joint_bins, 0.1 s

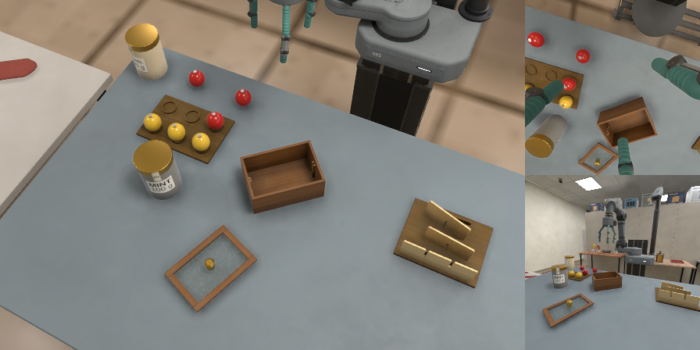R joints 79 -73 0 90 -38 107 -99, 362 -209 285, 2 -7 -100, -85 52 -5, 128. Torso joints 919. Base. Camera 1154 185 1142, -44 -27 -86, -45 89 -5

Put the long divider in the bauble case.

128 129 128 128 128 128 127 255 128 128 128 128
